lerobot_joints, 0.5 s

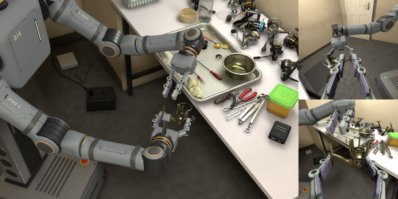R joints 43 -1 55 73 -92 98, 620 10 121, 0 96 -28, 100 0 -1, 80. L joints 44 8 64 82 -104 -81, 592 61 190, -10 -95 -29, -98 14 -11, 19. Torso joints 602. Camera 792 -751 1037, -22 65 -73, 95 31 -1
{"right_j1.pos": 42.7, "right_j2.pos": -0.8, "right_j3.pos": 54.6, "right_j4.pos": 73.3, "right_j5.pos": -91.7, "right_j6.pos": 97.6, "right_grip.pos": 76, "left_j1.pos": 44.2, "left_j2.pos": 7.5, "left_j3.pos": 64.3, "left_j4.pos": 82.3, "left_j5.pos": -104.0, "left_j6.pos": -81.4, "left_grip.pos": 18, "t1.pos": 602.2}

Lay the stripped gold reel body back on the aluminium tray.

{"right_j1.pos": 39.4, "right_j2.pos": 0.6, "right_j3.pos": 55.5, "right_j4.pos": 86.9, "right_j5.pos": -91.1, "right_j6.pos": 94.9, "right_grip.pos": 70, "left_j1.pos": 31.0, "left_j2.pos": 7.4, "left_j3.pos": 74.6, "left_j4.pos": 96.0, "left_j5.pos": -92.8, "left_j6.pos": -75.1, "left_grip.pos": 24, "t1.pos": 602.3}
